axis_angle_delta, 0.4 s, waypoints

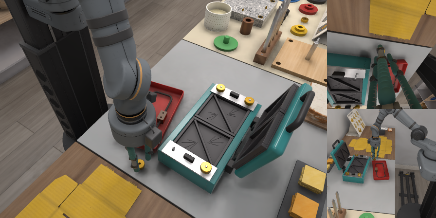R 513 -262 40, 0 1 -100, -60 -80 -1, 36. Base. Camera 748 -508 647, -35 54 -77, 84 55 1

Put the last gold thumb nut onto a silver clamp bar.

position: 0.1 0.0 -2.2; rotation: 0.36 0.39 -0.85 0.1
